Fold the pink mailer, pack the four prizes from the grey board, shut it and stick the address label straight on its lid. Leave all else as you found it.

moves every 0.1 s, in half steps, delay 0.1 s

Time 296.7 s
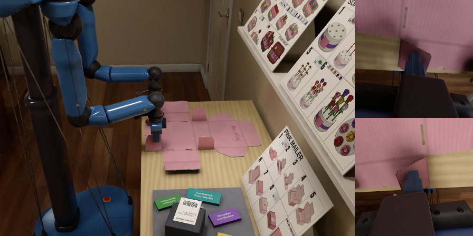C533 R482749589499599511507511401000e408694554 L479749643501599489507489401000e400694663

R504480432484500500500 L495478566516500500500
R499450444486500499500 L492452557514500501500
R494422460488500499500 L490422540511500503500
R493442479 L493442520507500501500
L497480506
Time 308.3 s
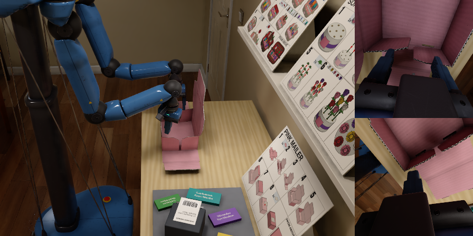C533 R497734577490598517588517456000e427692556 L504742648501600500400501494074e425690659

R548524386518572529500
R548526386522572532500
R547532389521572527500
R543542395520572521500
R530572425519564515500
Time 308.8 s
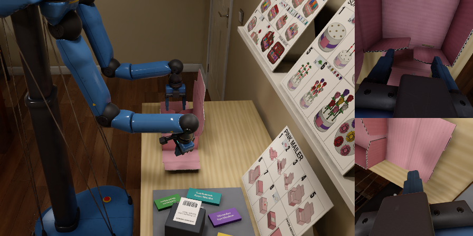C533 R509741546487588545535547419000e442686543 L504742648501600500400501494074e425690659

R517596459515550510500
R508568485507528505500
R505524497501510502500
hold
hold
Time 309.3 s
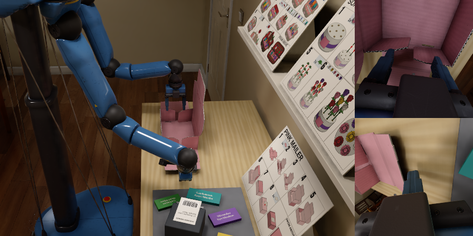C533 R512755538496582556505557418000e445684537 L504742648501600500400501494074e425690659

hold
hold
R503504501
R505506502
hold
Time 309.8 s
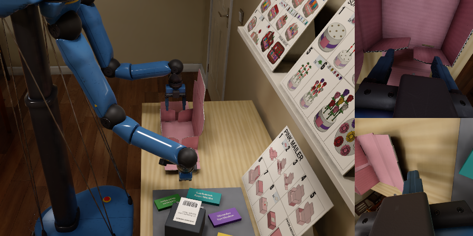C533 R512756538497583556505556417000e445684538 L504742648501600500400501494074e425690659

hold
hold
R503516510 L500520500
R502530521503500501514 L497524499
R501520545514500501506 L497528499
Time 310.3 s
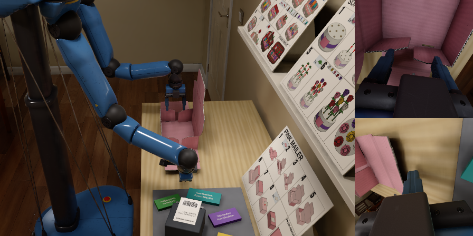C533 R512759541496581558505558419000e447684538 L504742648501600500400501494074e425690659

R499502566523500501523 L496530497
R497482574528500501500
R497464574529500503536
R498460569524500503500
R497462570522500502533
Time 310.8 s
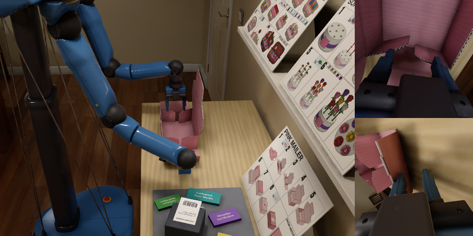C533 R511753557495567574504574433045e445685541 L505742647501600500400501494074e426690659

R498464564517500502500
R499468562514498501525
R500480559510500501500
R500488559504500500500
R498480569497500499494
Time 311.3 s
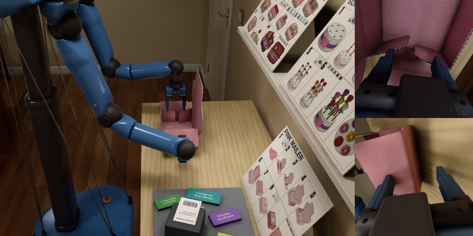C533 R510744576495558581504581442084e440688546 L505742647501600500400501494074e426690659

R498472576488500499485
R499484562477500499500
R501498540468500499477
R503506526462500498500
R501512520461500498492
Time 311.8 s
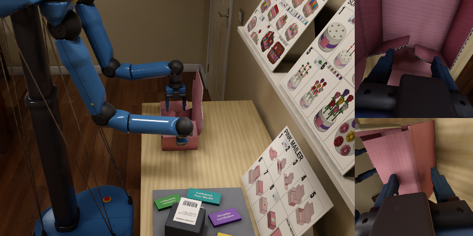C533 R509741588496575566505566425061e433690553 L505742647501600500400501494074e426690659

R502512517461500498500
R501514515461500498496
R502514512461500498500
R503514510461498498497
R504514507461498498500
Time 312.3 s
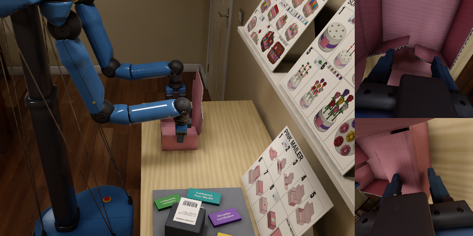C533 R509744591498595531506531405050e432690558 L505742647501600500400501494074e426690659

R502516504461500496495
R503528501469502485500
R504540495479502473493
R503538494485502467500
R503530494487502464497
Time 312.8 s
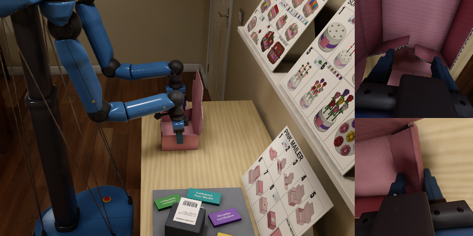C533 R509750591516598510507509401038e424692560 L505742647501600499400501494073e426690659

R503522494489502463500
R503516496489504463497
R503510496494502467500
R503510494499500473486
R503508489500500484500
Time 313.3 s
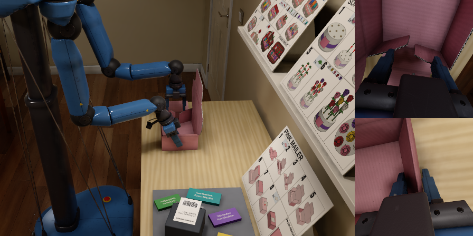C533 R509753589547588503507500400023e410693555 L505742647501600499400501494073e426690659

R503508489500500496490
R503506489
R503506489496502502495
hold
hold
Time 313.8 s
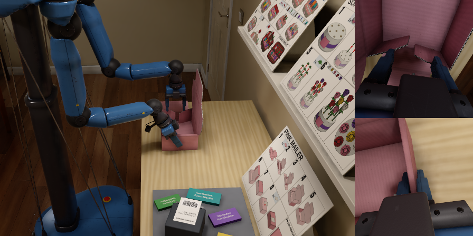C533 R509754588549587504506501400015e408694555 L505742647501600499400501494073e426690659

hold
R502506492
R502508492
R502510492
R502516492
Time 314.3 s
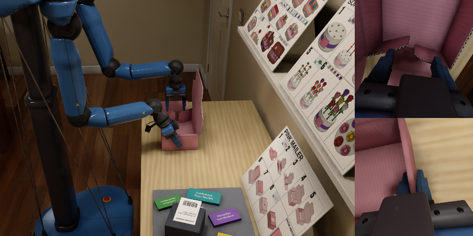C533 R509754588549587503506500400014e408693555 L504742647501600499400501494073e426690659

R502524492
R501532490
R501536490499500503500
R501536490
R501540490
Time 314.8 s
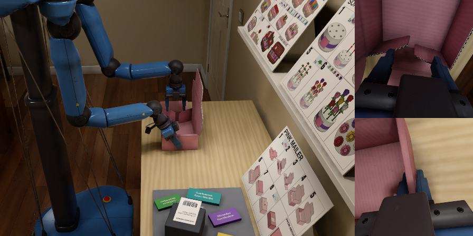C533 R509756588549587503506500400014e409693555 L504742647501600499400501494073e426690659

R502544492
R502544492
R502542492
R504542491
R504542491
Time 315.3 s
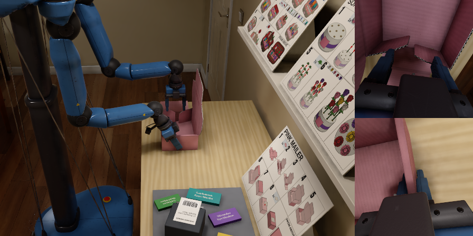C533 R509757588547588503506500400014e410693555 L504742647501600500400501493074e426690659

hold
hold
hold
R505526493 L496514505
R505514493 L497496506501500502460
R505512493 L501470522499498503460
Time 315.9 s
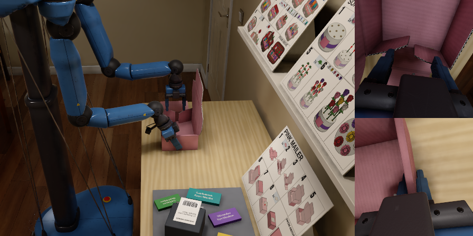C533 R509757588546589503507500400014e409694555 L504742648500600500400500493075e425690659

L507446542496488502460
L507460569489462508460
L507492589480434518460
L504512600476420522462
L498520601476418522500
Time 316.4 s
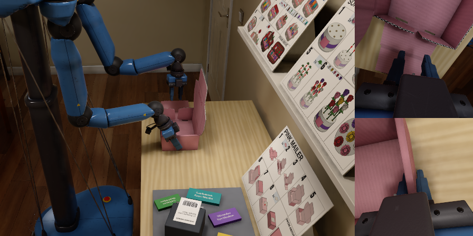C533 R509757588546588503506500400014e409694555 L505735665493599487410488459035e431688666

L494522599476418522500
L491524598474418523500
L492534591472418524500
L493548581474418523500
L495570555476428522500
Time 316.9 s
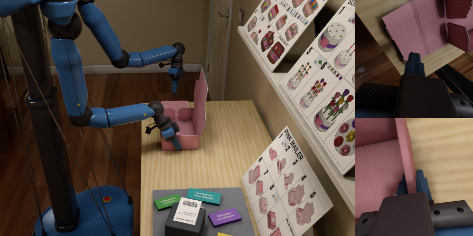C533 R509757588546589503506500400014e409694555 L502744693496588453477453415000e435685682

L498584526480442518500
L501572502490466510500
L504546482496488502514
L507520453487498498506
L506502431477502499523
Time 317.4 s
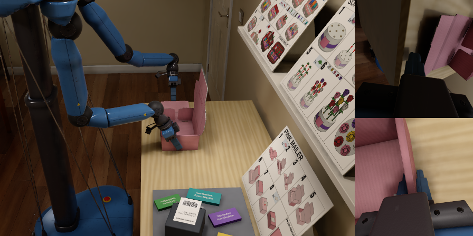C533 R509757588547588503506500400014e409693555 L502759692504580440506440420000e438682686

L507480424474502498500
L506464426474500498540
L503460430474500498540
L502464428477500499540
L506464435483500498540
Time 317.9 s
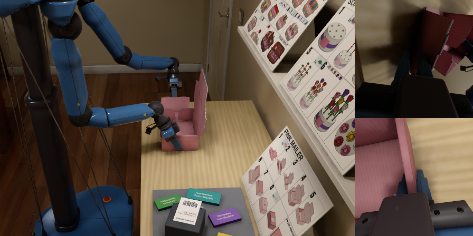C533 R509757587546589503506500400014e409693555 L503751676505565424505424435033e435685682

L506468440486500499540
L505480443488500499540
L505488443494500501525
L505480434503500501500
L505472425512500501487
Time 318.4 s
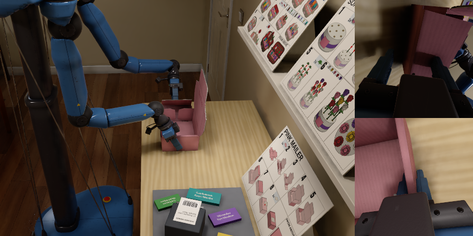C533 R509757587546589503506500400014e409693555 L504744659505558419504419442082e430688675

L505482441523502501500
L505498463532500501481
L506506477536500503500
L504510482538500502495
L503512485539500502500
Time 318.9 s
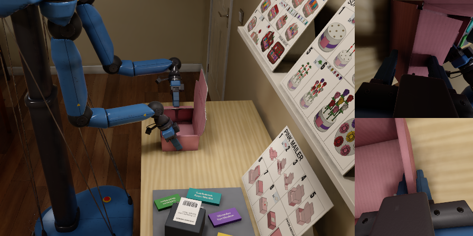C533 R509757587546589503506500400014e409693555 L505741647504578437505437423056e425690667

L503512485539500502496
L502512487539500504500
L502512492539500504500
L502512495538500502500
L503514496537500501493
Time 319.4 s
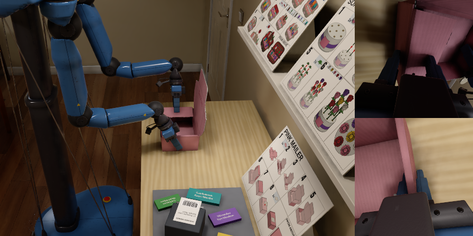C533 R509757587546589503506500400014e409693555 L505743644502595469506469405052e425690662

L503528501531500490500
L502540504523500476493
L500540504519498467500
L499534503515498465496
L502524504512496464500
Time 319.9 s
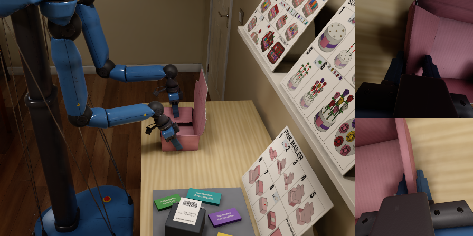C533 R509757587546588503506500400014e409693555 L506750645521598495505494400036e413693660

L500520500513496466496
L500514500508498468500
R502512499500500496518 L499514498502498474490
R504510498 L497514504500498484490
R504506500 L497512504500500496490
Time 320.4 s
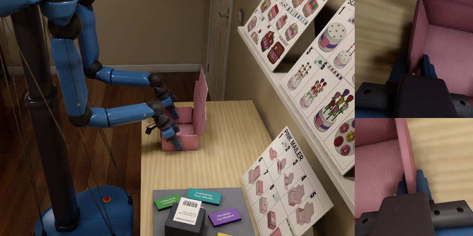C533 R509757587546589503507500400014e409693555 L506752647548588503507500400026e400693663

R504504500 L497512506501500502490
R504500500 L498510505501500502490
R502496499 L497510504
R504486498501500497528
R503446501
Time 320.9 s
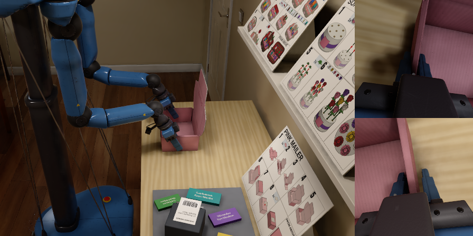C533 R509756587548588503507500400039e408694555 L506753648549587502506499400015e399694663

R503410501499500498500 L498510501
R503394501495492496500
R506394506491480491500 L498514501
R514398517481460481500 L498520501
R523404531470440469500 L498526501
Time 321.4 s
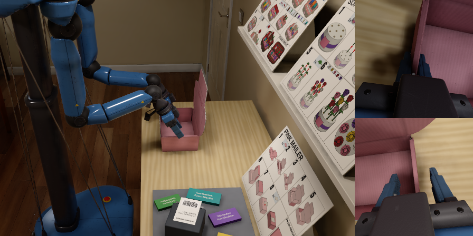C533 R510730588553585504518494402060e407693554 L506753648549587503506500400014e399693663

R531408540462432464500 L498534501
R535410545457432462500 L498538501
R539410547453436459500 L498538501
R539410547452440458500 L498536501
R546414543450446457500 L498540501
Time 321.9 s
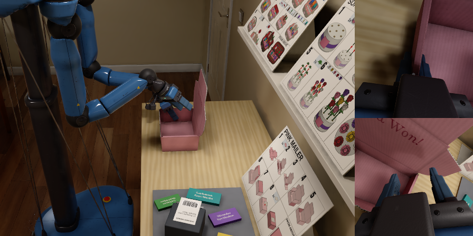C533 R518704600575565514559446440060e410693555 L505756648549587504507500400014e400693663

R557420538447450456500 L500542500
R575430526444454455500 L500540500
R583444515445460457500 L500538500
R557470505465476473500
R522494499488494491500
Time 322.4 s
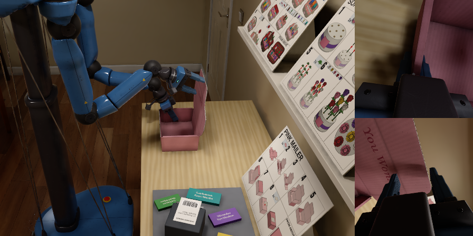C533 R534685607588541523542409501060e418693560 L505757648547588503507500400014e401693662

R506502499499500498500
hold
hold
hold
hold
R510504501
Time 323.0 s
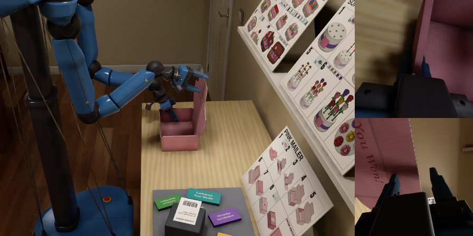C533 R535684607589540523540409503060e418693560 L505757648547588503507500400013e401693662

R512504501
hold
hold
hold
R512520501 L502522499
R517534502500500500500 L502508499
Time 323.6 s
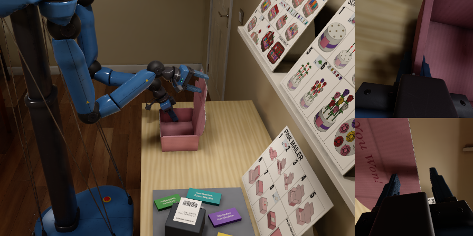C533 R535685607589540523540409503060e418693560 L505757648547588503507500400013e401694662

R512530501501500497500 L502506499
R499520498501500490500
R492514498502500478500
R492512498502500470500
R493512499502500465500
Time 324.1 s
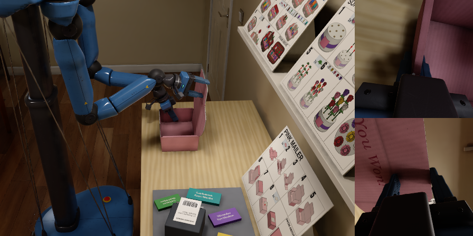C533 R536691607593529523529404501060e412693557 L505757648546589503506500400014e401694662

R490514499502500465500
R462522498501500477500
R430532497499500489500
R418554494499500498500
R425574495498498501500
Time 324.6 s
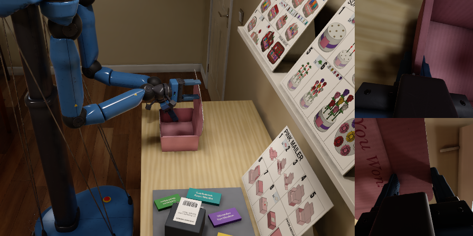C533 R525692606597504523504400500062e399693549 L505757648546588503506500400013e401693662

R454574495499500498500
R478564498501500493500
R495556498
R506546499499498498500
R512534501500500500500
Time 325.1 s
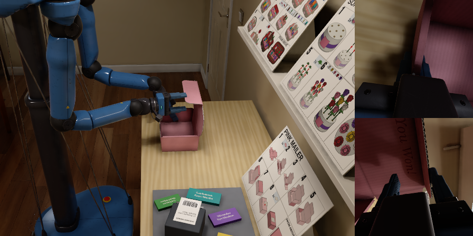C533 R516709606597500524500400500060e396692546 L505757648547588503506500400013e401694663

R512522501
R504494500
R495462498
R487442498500500504500
R483436498500500509500
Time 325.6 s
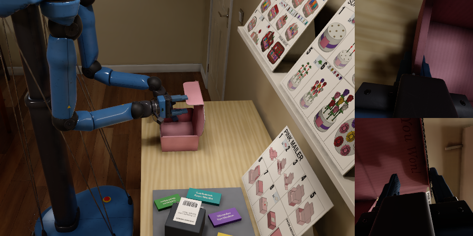C533 R516704606597501524501400500060e395692545 L505757648547588503506500400013e401694663

R474444494499500510500
R462468480
R461488473
R477496483
hold
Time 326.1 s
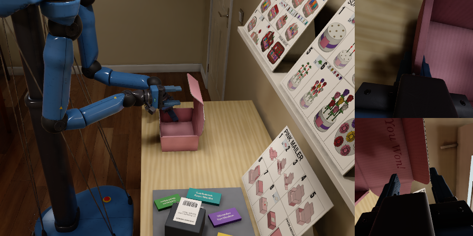C533 R507696601597505524505400501060e387689538 L505757648547588503506500400013e400694663

hold
hold
hold
R500500500
R496498500
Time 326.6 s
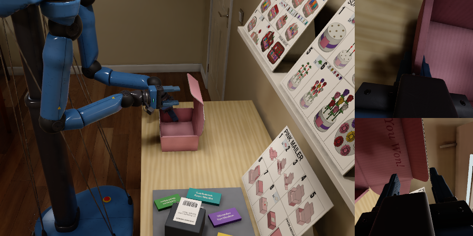C533 R507696601597505524505400500060e388689538 L505757648547588503506500400013e400693663

hold
hold
R502502495504504503521 L501506502
R500508466521524514500 L501504502
R497514436541544526500 L501498502
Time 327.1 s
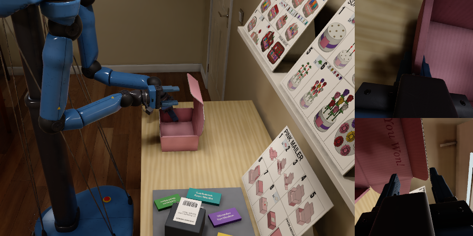C533 R507697598598508517509401493062e388689537 L505757648547588503506500400013e400694663

R495518423548552531500 L501492502
R496520420549554533500 L501484502
R496520420549554533500 L501478502499498498500
R496520420551552532500 L505478504
R497522422550552530500 L510484510499496498500
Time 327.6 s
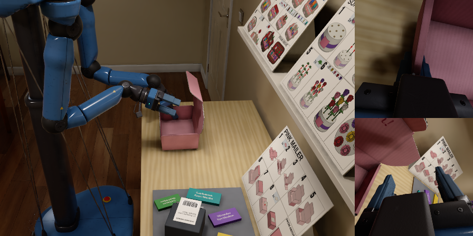C533 R506702577590538480520422441081e390690540 L506753649548588504507500400013e400694663

R502526424548550531500 L516492517499494498500
R510536431547548532500 L518498520500494500500
R521544441547548532500 L518498520500494500500
R532554458547546532500 L518498520500494500500
R539560472547542532500 L518500520500494500500
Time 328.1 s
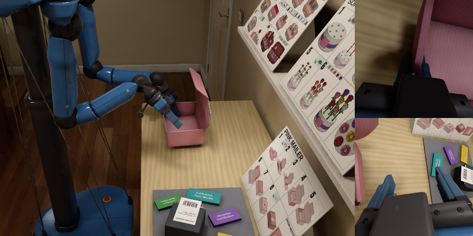C533 R510713560561574471503461408081e402693552 L510752654548588507513501401013e403693662

R543562484544540531500 L517500518499494498500
R545564492542538532500 L516498517499494498500
R546564496542534532500 L508500511
R541558496538530529500 L502500504
R525534496524518519500
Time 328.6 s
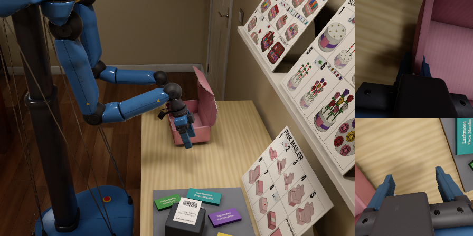C533 R522731557528596490475497403081e428691556 L513752657548587508516501401013e406693662

hold
R498498501502500499500
hold
hold
hold
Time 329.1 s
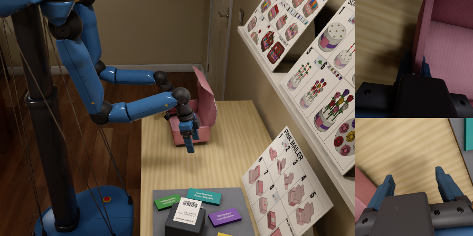C533 R523732557525597493473500404081e430691556 L513752657548587508516501401013e406693662

B500497500
B501488501
B502477501
B502466502
B503457502
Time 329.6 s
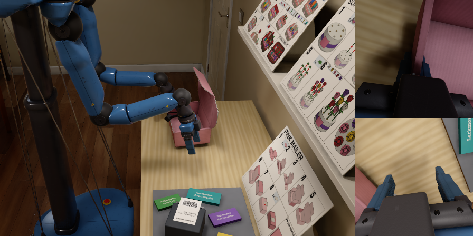C533 R525731549525596493473499404081e432691547 L514752650548587508517500401013e407693653

B503450503
B504446503
B504446503
B504448503
B503453503
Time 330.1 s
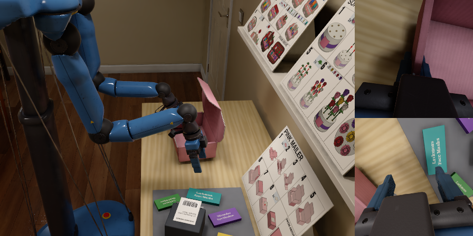C533 R529732521525597494475500403081e436691519 L518752621548587509518501402013e410693624

B503460503
B502469502
B501480501
hold
hold
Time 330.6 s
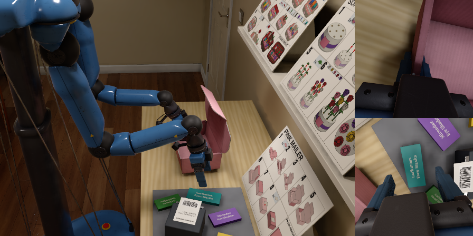C533 R532732506525597494475501403081e439691505 L520752607548587510518501402013e412693610

hold
hold
hold
hold
hold
